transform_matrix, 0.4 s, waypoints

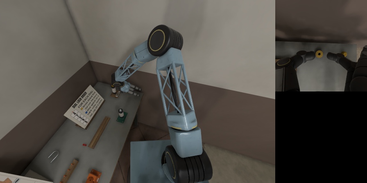R 701 264 27, 35 -26 -90, -38 -92 12, 32, tips 0 -29 158, 30 124 157, 0 27 160, -30 122 160. Base. Camera 17 200 820, 64 -3 -76, -4 -100 0
matrix: 0.857 -0.376 0.352 0.701 -0.295 -0.919 -0.262 0.264 0.422 0.120 -0.899 0.027; gripper: 0.032; thumb: 0.000 -0.029 0.158; index: 0.030 0.124 0.157; middle: 0.000 0.027 0.160; ring: -0.030 0.122 0.160
base: 0.000 0.000 0.000

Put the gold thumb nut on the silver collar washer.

matrix: 0.856 -0.378 0.353 0.700 -0.297 -0.918 -0.263 0.266 0.423 0.120 -0.898 0.010; gripper: 0.024; thumb: 0.000 -0.027 0.157; index: 0.030 0.124 0.156; middle: 0.000 0.022 0.159; ring: -0.030 0.124 0.157
